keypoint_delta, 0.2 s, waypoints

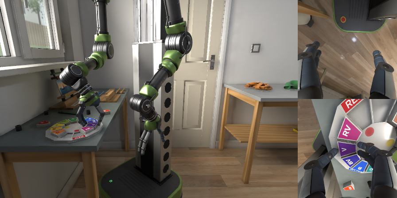R -273 311 717, -2 100 0, -100 -2 0, 48, tips 0 -33 145, 12 33 147, -12 33 147. L 17 423 704, 0 100 0, 74 0 68, 126, tips 0 75 145, 12 -74 147, -12 -74 147. Base. Camera 1089, 0 26 96, 100 1 0

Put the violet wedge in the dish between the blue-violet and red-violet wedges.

R502477528518501500481500500t500490500i500509500m500509500 L501500500 B500500500
